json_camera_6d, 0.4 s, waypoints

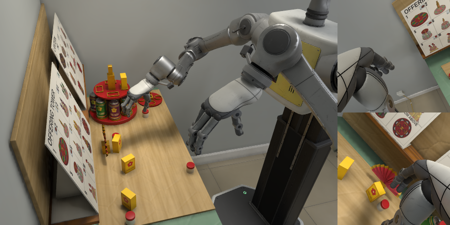R -141 -4 1299, -17 79 59, -86 18 -48, 67, tips 12 9 134, 26 93 136, 7 93 135, -11 44 71. L 107 53 674, -3 81 58, 90 -23 37, 104, tips 9 10 133, 25 -112 135, 7 -113 135, -11 -113 131. Base. Camera 948, 4 -81 -59
{"right": {"position": [-0.141, -0.004, 1.299], "rotation": [0.489, 0.584, -0.648, -0.856, 0.179, -0.484], "gripper": 0.067, "thumb": [0.012, 0.009, 0.134], "index": [0.026, 0.093, 0.136], "middle": [0.007, 0.093, 0.135], "ring": [-0.011, 0.044, 0.071]}, "left": {"position": [0.107, 0.053, 0.674], "rotation": [-0.434, -0.539, 0.722, 0.900, -0.229, 0.370], "gripper": 0.104, "thumb": [0.009, 0.010, 0.133], "index": [0.025, -0.112, 0.135], "middle": [0.007, -0.113, 0.135], "ring": [-0.011, -0.113, 0.131]}, "base": [0.000, 0.000, 0.000]}

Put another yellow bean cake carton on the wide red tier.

{"right": {"position": [-0.160, 0.132, 1.211], "rotation": [0.620, 0.490, -0.612, -0.782, 0.330, -0.528], "gripper": 0.068, "thumb": [0.012, 0.009, 0.134], "index": [0.026, 0.092, 0.135], "middle": [0.007, 0.093, 0.135], "ring": [-0.011, 0.044, 0.071]}, "left": {"position": [0.107, 0.053, 0.673], "rotation": [-0.433, -0.541, 0.721, 0.901, -0.228, 0.370], "gripper": 0.104, "thumb": [0.009, 0.010, 0.133], "index": [0.025, -0.112, 0.135], "middle": [0.007, -0.113, 0.135], "ring": [-0.011, -0.113, 0.131]}, "base": [0.000, 0.000, 0.000]}
